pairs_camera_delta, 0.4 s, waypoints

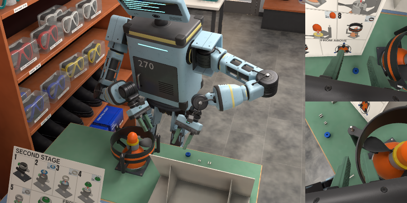R -24 128 1770, 46 88 8, -68 41 -61, 24. L 121 190 1619, -41 91 11, -82 -42 38, 46. Base. Camera 1259, -1 -83 -56

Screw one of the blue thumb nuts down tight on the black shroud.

R: position x=-53 y=-49 z=-40 rotation rx=+2.7 ry=+11.9 rz=+9.8 | L: position x=-18 y=+15 z=+46 rotation rx=+22.3 ry=-25.0 rz=-17.3 | base forward=+0 left=+0 turn_left=+0.0
